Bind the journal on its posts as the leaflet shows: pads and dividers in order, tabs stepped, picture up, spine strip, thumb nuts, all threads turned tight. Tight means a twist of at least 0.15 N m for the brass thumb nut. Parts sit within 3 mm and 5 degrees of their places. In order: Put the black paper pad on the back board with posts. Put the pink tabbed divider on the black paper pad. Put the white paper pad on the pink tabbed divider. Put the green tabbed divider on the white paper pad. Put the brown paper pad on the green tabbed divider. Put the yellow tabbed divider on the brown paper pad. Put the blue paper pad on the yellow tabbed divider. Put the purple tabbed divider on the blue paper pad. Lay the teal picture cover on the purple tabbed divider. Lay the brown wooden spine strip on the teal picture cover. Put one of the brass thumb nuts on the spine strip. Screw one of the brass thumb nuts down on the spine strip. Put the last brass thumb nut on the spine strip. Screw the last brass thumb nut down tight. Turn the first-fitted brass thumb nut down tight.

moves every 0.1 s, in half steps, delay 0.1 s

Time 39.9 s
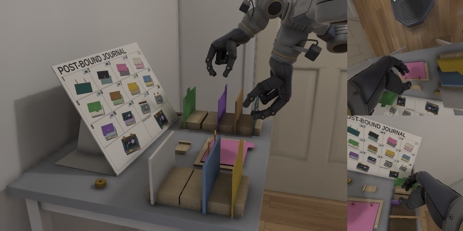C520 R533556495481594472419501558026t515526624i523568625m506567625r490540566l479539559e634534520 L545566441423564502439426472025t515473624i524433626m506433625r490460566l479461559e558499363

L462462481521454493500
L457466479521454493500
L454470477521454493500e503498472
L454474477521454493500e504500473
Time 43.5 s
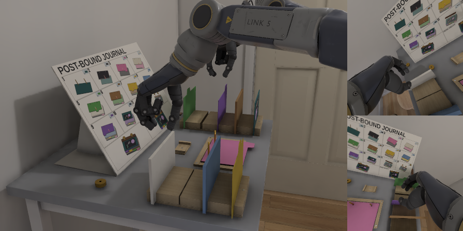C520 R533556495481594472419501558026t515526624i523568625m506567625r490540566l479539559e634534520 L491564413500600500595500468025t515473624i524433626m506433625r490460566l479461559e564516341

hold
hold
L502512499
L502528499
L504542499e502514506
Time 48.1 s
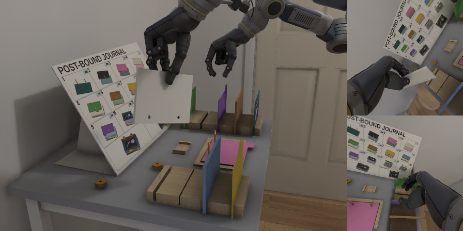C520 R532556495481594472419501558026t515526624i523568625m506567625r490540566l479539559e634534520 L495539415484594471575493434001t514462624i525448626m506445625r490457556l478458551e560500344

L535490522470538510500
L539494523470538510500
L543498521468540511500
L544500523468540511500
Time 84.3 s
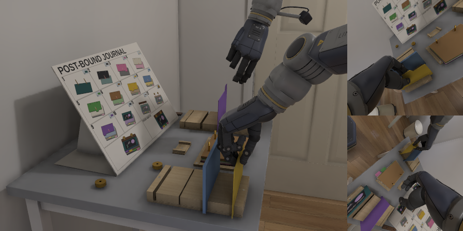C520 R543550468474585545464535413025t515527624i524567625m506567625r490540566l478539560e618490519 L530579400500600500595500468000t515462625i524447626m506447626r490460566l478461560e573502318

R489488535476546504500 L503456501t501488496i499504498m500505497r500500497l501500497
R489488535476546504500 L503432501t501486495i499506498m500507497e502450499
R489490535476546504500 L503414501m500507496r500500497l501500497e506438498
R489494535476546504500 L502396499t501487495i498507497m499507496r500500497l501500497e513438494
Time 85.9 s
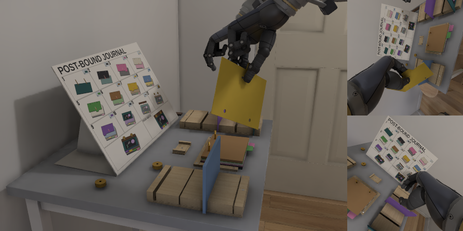C520 R533551493492599487402495521025t515527624i524567625m506567625r490540566l478539560e634497530 L533538407470587460559484421000t515460624i524447625m507448625r490458556l478459551e569484327

R499514511476546504500 L517500532470540510500
R503512508480538503500 L520502533470540510500
R504510505485530501500e497508499 L520504535468538511500
R503508501490520501500 L520506535470538510500
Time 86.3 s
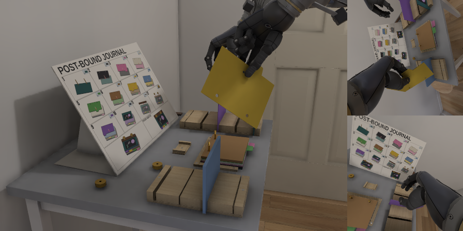C520 R533554495484595474414499551025t515527624i524567625m506567625r490540566l478539560e635502531 L536538415450573453535467412000t515460624i524447625m507448625r490457556l478458550e565482337

R502508499494514502500 L520510535470540510500
R502504499496508501500 L520514535470540510500e491484554
R501500497 L520514535470540510500
L520516533470540510500
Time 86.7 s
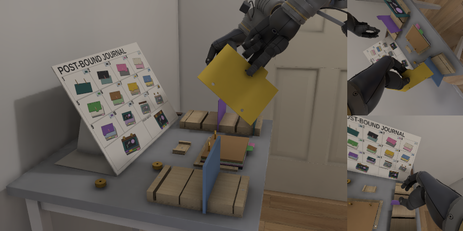C520 R533556495480594472419501559025t515527624i524567625m506567625r490540566l478539560e635503531 L539540423430556455512448415000t515460624i524447625m507448625r490457556l478458550e562479349

L522522533470538510500
L519524532470538510500
L519526532470540510500
L518530530470540510500e500502551
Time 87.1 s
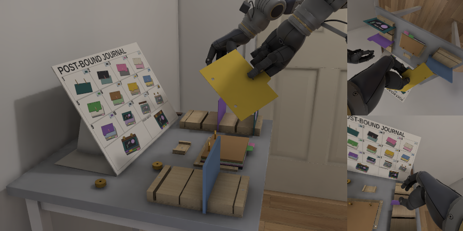C520 R533556495480594472419501558025t515527624i524567625m506567625r490540566l478539560e635503531 L542544431415540467494429430000t515460624i524447625m507448625r490457556l478458550e561478361

L518534528468540511500e503502552
L518536528470540510500e503506547
L515540526470538510500
L514544523470538510500
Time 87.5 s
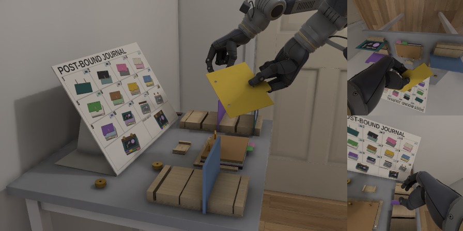C520 R533556495480594472419501558025t515527624i524567625m506567625r490540566l478539560e635503531 L546552439405527487482414453000t515460624i524447625m507448625r490457556l478458550e561479372

L513546519469540508500
L511550515469540508500
L509554514470540510500
L508558512470540510500e506520538
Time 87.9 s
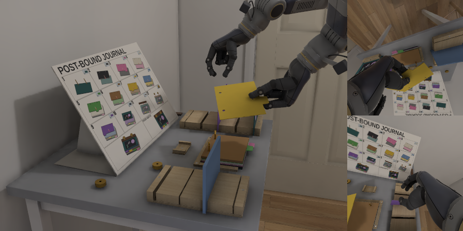C520 R533556495480594472419501558025t515527624i524567625m506567625r490540566l478539560e635503531 L548562445402519511479404482000t515460624i524447625m507448625r490457556l478458550e562483381

L507560508472538510500e503534528
L506562504479526507500e496556512
L505562503491512503500e497562510
L503550501e496556499
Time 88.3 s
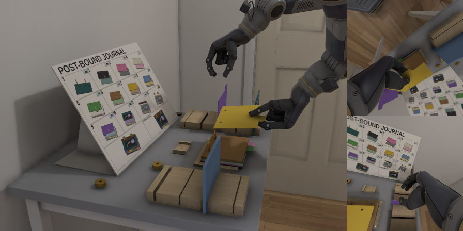C520 R533556496480594472419501558025t515527624i524567625m506567625r490540566l478539560e635503531 L549576448406517530484401504000t515460624i524447625m507448625r490457556l478458550e562491387

Re497498499 L502536499e495550491
L501518497500500500500e497530491
hold
hold
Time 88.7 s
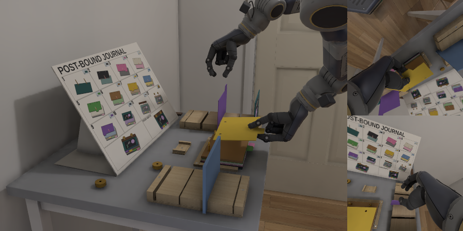C520 R533556495480594472419501558025t515527624i524567625m506567625r490540566l478539560e635502531 L549583448406516531484401505000t515460624i524447625m507448625r490457556l478458550e562501386

hold
Li499505498m499508496
hold
L501500497
R503498495 L501500496
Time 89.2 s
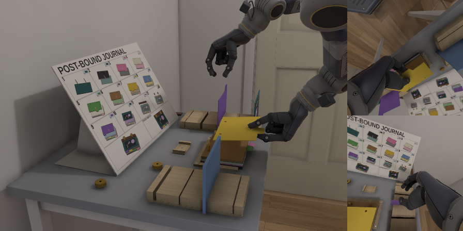C520 R533556495480594472419501558025t515527624i524567625m506567625r490540566l478539560e635502531 L549583448406517531484401505000t515460624i524447625m507448625r490457556l478458550e561501386

hold
hold
hold
L492502501494502496500
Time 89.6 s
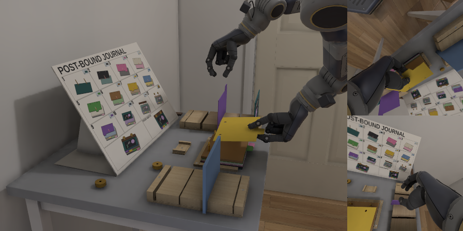C520 R533556495480594472419501558025t515527624i524567625m506567625r490540566l478539560e635502531 L549583448406517531484401505000t515460624i524447625m507448625r490457556l478458550e561501386

L482508502489502493500
L476508504489502493500
L477508506492502494500
L479506505
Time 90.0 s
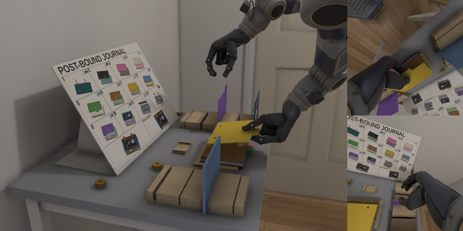C520 R533556495480594472419501558025t515527624i524567625m506567625r490540566l478539560e635502531 L545585449408523531480403512000t515460624i524447625m507448625r490457556l478458550e561500386

L486504503
L494504500
L499504498
L501506497
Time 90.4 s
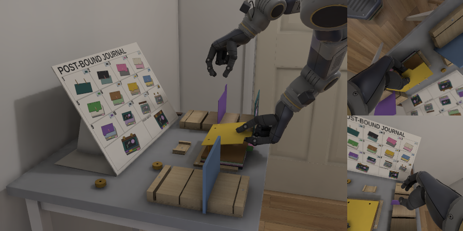C520 R533556495480594472419501558025t515527624i524567625m506567625r490540566l478539560e635502531 L542586450408524531479403513000t515460624i524447625m507448625r490457556l478458550e561501386

L501508497
L501506497499500498500
L501502497499500496500
L502500499499500496500
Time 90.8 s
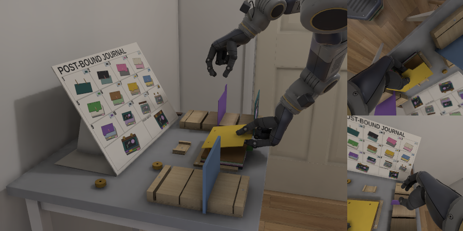C520 R533556495480594472419501558025t515527624i524567625m506567625r490540566l478539560e635502531 L542588449408525531478403514000t515460624i524447625m507448625r490457556l478458550e561502386

L501498502499500496500
L500498500499500496500
L501500497499500496500
hold
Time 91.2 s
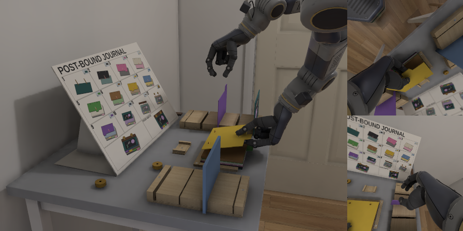C520 R533556495480594472419501558025t515527624i524567625m506567625r490540566l478539560e635502531 L542588450409528530475404515000t516460624i524447625m507448625r490457556l478458550e561502386

L501498497
hold
hold
L501496497501498491500t501491497i499504499m499506497
L504494499502496482500t500497499i500501500m500502499
